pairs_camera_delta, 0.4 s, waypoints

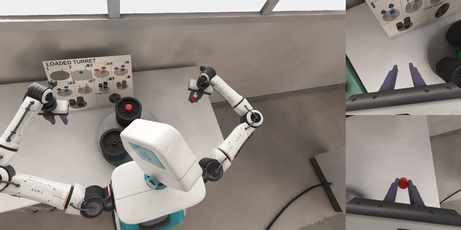R 123 -94 1293, -20 40 89, 97 21 12, 32. L -518 29 985, -20 41 89, 98 2 22, 41. Base. Camera 1196, 20 -41 -89

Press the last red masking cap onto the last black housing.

R: position x=-100 y=+45 z=-101 rotation rx=-0.5 ry=-0.4 rz=+0.0 grip=-10 | L: position x=+0 y=+0 z=+1 rotation rx=-0.1 ry=+0.0 rz=+0.0 | base forward=+0 left=+0 turn_left=+0.0
